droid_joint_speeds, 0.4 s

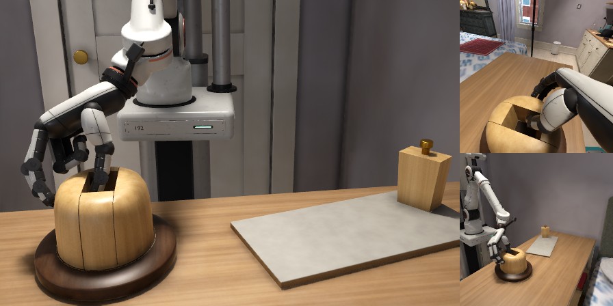R joints -3 17 124 -90 42 152, 643 -95 113, 47 5 -88, 10 -100 0, 48, tips 21 30 177, 34 100 178, 9 100 178, -14 61 79, -31 59 72. Torso joints 514. Camera 1398 149 449, -94 2 -34, 2 100 -1

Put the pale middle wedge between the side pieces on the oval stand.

[0.00, -0.06, -0.01, 0.08, 0.01, -0.11, 0.60, 0.000, -0.002, 0.000, 0.000, 0.006, 0.000, 0.000, 0.012, 0.000, 0.002, -0.006, 0.020, -0.001, -0.006, 0.014, 0.000]
